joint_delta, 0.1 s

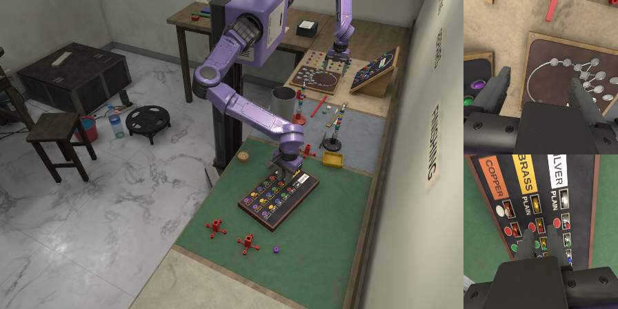R joints 144 98 19 93 -72 -86 -47, 395 -558 63, 1 1 -100, 95 -30 0, 20. L joints 128 39 30 124 -65 -56 -9, 401 200 111, 0 0 -100, -100 0 0, 85. Torso joints 802. Base. Camera 545 -1312 930, -31 64 -70, 90 43 -1

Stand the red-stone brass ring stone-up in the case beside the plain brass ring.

R492549606488521376503500 L500499500500501500500500 B500500500
